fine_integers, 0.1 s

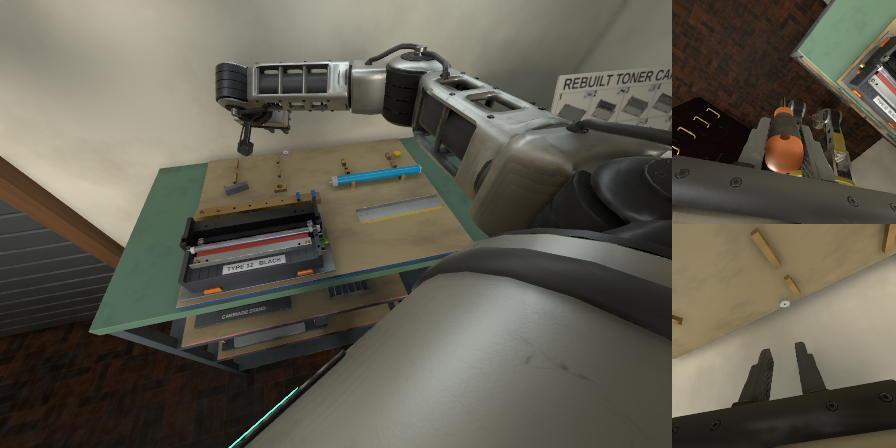R 637 -270 119, 50 -50 -71, 71 71 0, 27. L 336 249 288, 0 0 -100, 0 -100 0, 33. Base. Head -38 51. Camera 100 -46 418, 50 -38 -78, -61 -79 0
63650,-26984,11865,9146,22070,-3786,2697,33578,24937,28811,-31395,-77,54,3291,0,0,0,-6561,8937

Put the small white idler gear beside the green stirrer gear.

64488,-27399,7895,9171,22079,-3817,2697,33596,24937,28830,-31389,-77,53,29,-2,-5,-1,-6553,8936
